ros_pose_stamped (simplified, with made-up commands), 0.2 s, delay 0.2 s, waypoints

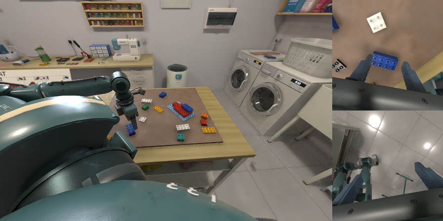R 301 -413 229, 0 0 -100, 0 -100 0, 110. L 229 429 65, 0 -1 -100, -17 -98 1, 62. Base. Head 45 41. Camera 89 60 457, 53 53 -66, 71 -71 0
right_pose: {position: {x: 0.3014, y: -0.4132, z: 0.2292}, orientation: {x: -1.000, y: 0.000, z: 0.000, w: 0.000}}
right_gripper: {position: 0.1100}
left_pose: {position: {x: 0.2292, y: 0.4294, z: 0.0653}, orientation: {x: 0.996, y: -0.087, z: -0.001, w: 0.003}}
left_gripper: {position: 0.0615}
base: {forward: 0.0000, left: 0.0000, turn_left: 0.000}
head: {pan: 0.784, tilt: 0.719}

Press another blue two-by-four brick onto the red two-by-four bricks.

right_pose: {position: {x: 0.3015, y: -0.4133, z: 0.2292}, orientation: {x: -1.000, y: 0.000, z: 0.000, w: 0.000}}
left_pose: {position: {x: 0.2152, y: 0.4351, z: 0.0633}, orientation: {x: 0.993, y: -0.118, z: -0.007, w: 0.003}}
base: {forward: 0.0001, left: 0.0000, turn_left: -0.001}
head: {pan: 0.780, tilt: 0.719}
